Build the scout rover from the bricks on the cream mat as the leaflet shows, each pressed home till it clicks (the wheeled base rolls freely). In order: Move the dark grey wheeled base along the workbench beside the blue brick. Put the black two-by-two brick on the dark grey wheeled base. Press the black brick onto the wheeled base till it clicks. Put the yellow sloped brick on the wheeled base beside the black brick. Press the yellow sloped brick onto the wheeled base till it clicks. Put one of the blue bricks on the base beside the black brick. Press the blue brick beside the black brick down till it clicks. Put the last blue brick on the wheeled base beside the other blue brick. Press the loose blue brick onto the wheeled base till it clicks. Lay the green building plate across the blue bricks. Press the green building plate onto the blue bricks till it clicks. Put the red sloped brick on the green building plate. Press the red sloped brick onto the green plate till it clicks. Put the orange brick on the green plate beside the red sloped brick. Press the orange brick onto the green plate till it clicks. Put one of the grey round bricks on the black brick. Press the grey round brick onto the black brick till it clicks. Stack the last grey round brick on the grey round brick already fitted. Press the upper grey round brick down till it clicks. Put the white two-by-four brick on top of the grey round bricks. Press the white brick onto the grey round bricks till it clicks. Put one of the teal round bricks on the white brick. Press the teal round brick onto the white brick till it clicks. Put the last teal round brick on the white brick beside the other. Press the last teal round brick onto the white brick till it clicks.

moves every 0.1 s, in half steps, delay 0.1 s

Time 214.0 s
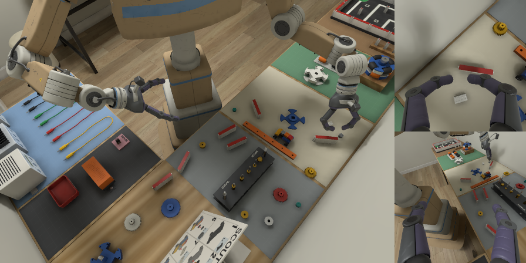C560 R466659374575555536533516407126t500426646i500574647e372622383 L617706365498587451400500504024t500520630i500480631e579640440

L514526506500514500500
L503512506
hold
L497498503
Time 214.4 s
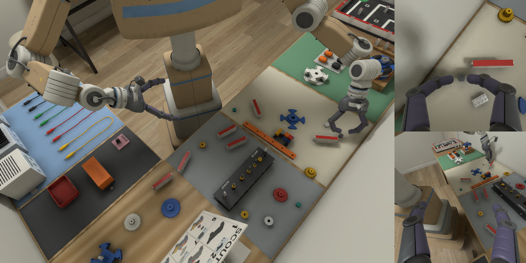C560 R466659374575555536533516407126t500426646i500574647e372622383 L621711366493587451401500513023t500520630i500481631e584635439

hold
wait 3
L494496503
hold
hold
